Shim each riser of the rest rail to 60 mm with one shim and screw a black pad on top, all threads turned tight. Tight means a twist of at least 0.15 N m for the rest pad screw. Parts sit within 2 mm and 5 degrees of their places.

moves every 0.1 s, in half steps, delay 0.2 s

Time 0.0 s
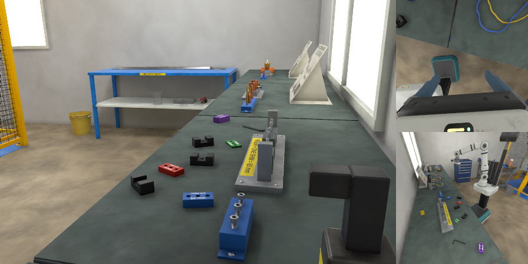C515 R424511343500600501509501400110e357425401

hold
B500500504
B500500513
B500500529
R501500502 B500500547
B500500565
R501500504 B500500581
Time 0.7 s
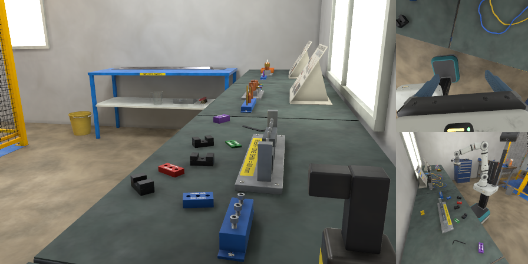C515 R426511345500600501512501401110e357425401

B500500595
B500501606
R502500501 B500501613
R500500500500498500500 B500501616
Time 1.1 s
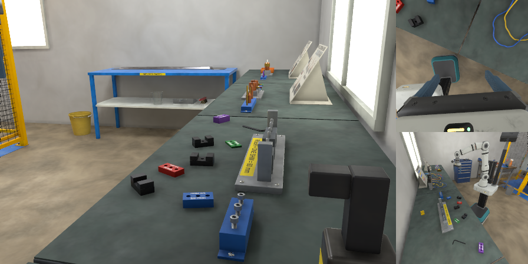C515 R435511361500600501527501404110e358425405

R500500500 B501503613
B501503608
B499502600
B500504587
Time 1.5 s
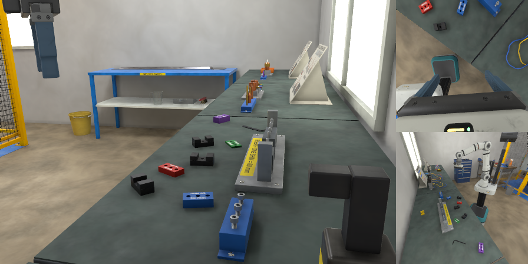C515 R443511384500600501546501411110e359425412

R500500500 B501506571
B499504553
B499505536
R499498496500502500500 B503506520
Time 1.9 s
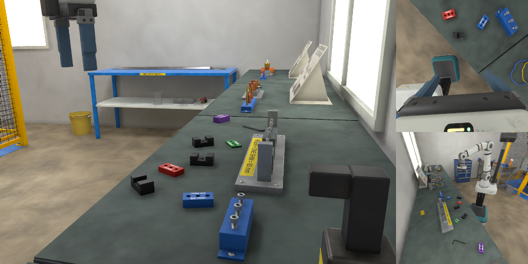C515 R447511406499600500561501421110e359425418

R501500504 B508506512
R501500496 B517506506
B525506499
B532504491
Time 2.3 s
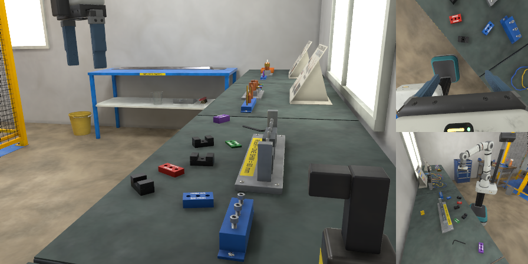C515 R449511414499600500566501425110e360425421

B538503484
B544502484
B549502484
B553501484
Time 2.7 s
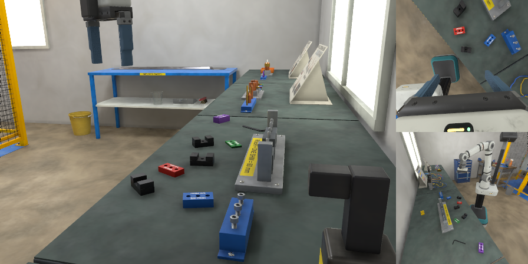C515 R459511426499600500567501426110e369425430

B555500484
B556500484
B555499484
B554499484
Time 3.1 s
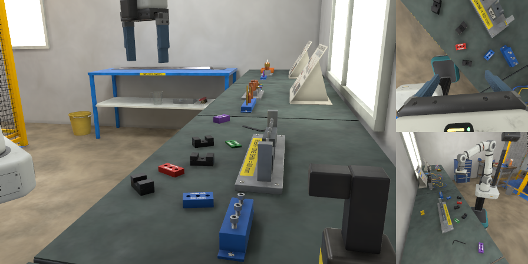C515 R475511441499600500567501426110e384425444

B551498484
B547498484
B541497485
B535497486
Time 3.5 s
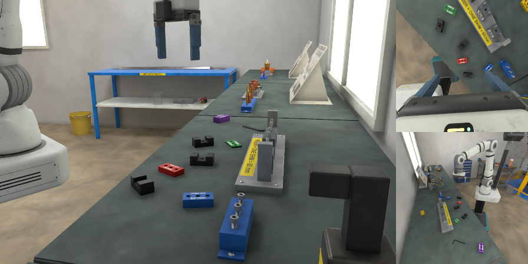C515 R491511455499600500567501426110e400425459

B527496488
B519496491
B511496495
hold
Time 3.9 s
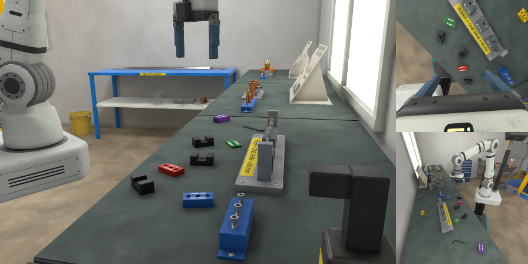C515 R500511462499600500566501425110e410425468

hold
hold
hold
R500502492500496500500 B500500500
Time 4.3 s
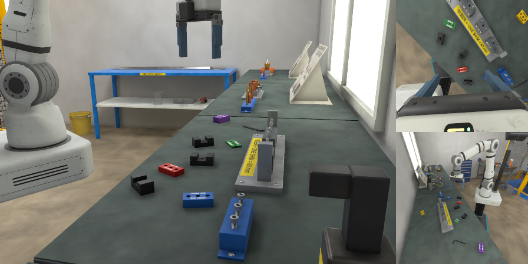C515 R501511463499600500566501425110e412425470

R498508478500490500466
R498528457500482500500
R500552440500474500500
R499574421500466500500
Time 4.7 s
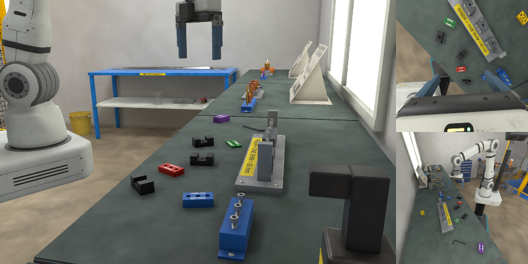C515 R501512460499600500569501428103e413425470

R497586409500460500500
R494594404500458500500
R496596404498458501500
R496596405498458501500
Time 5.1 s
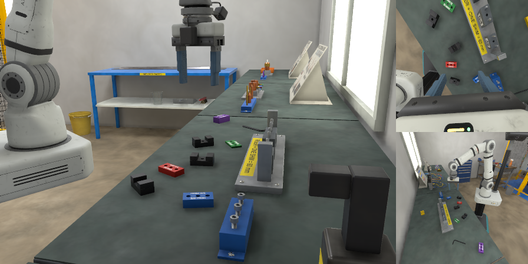C515 R500527444499600501584501446076e418427465

R498596405498458501500
R496596404500458500500
R496594405499458498500
R497588414499462498500
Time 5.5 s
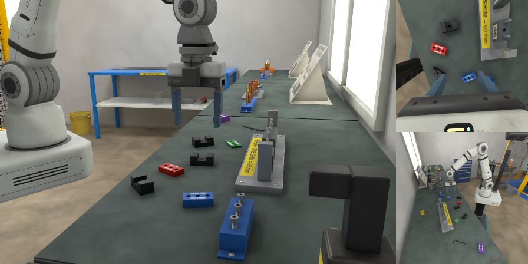C515 R499546425499600501596502473076e429431456

R498580426498468499500
R500564448498478501500
R500546471498486501500
R501522487
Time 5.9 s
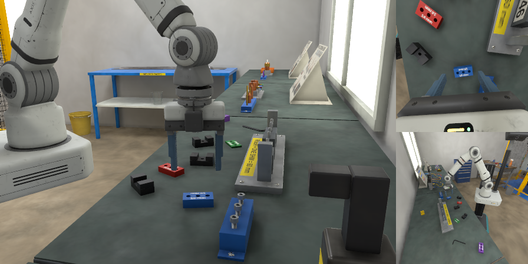C515 R498562410499600501600501495076e440439444

hold
R500500500
hold
R500500500
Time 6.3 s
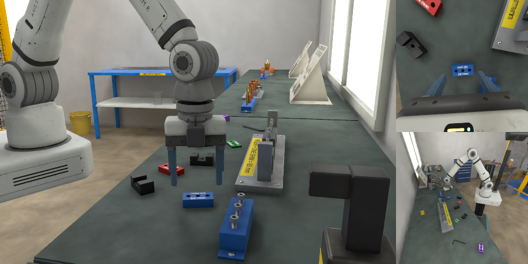C515 R498568406499600500600501501076e443443440

hold
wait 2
R502518501
R505534503499500498500
R505544503
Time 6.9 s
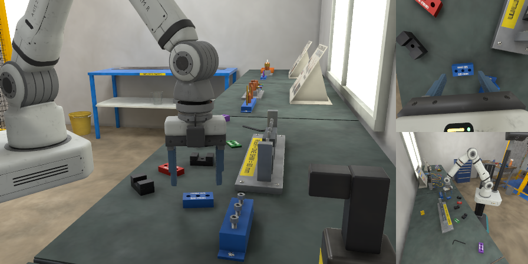C515 R498568406499600500600501501076e443443441

R502540501
R498532501
R500522500500500500473
R500512500
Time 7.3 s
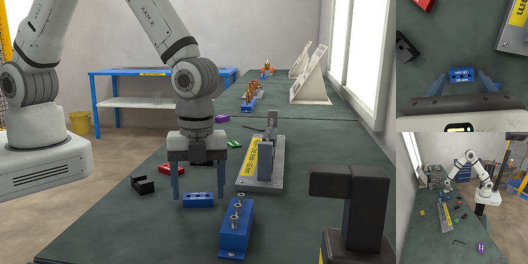C515 R499575407500600500600500501076e447446439

hold
hold
hold
hold
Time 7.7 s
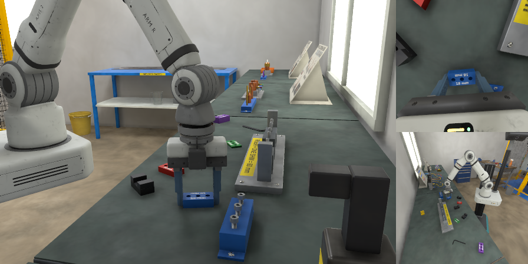C515 R499579407500600500600500501060e448447438

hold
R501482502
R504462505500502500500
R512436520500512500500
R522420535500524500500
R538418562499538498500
